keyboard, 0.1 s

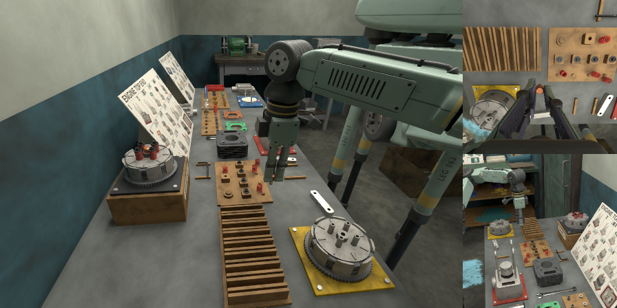R 101 304 431, -2 100 1, -9 -1 100, 14. Base. Camera 431, 0 51 86, 100 -1 0

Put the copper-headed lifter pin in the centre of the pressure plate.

> d17 r3 s18 x4
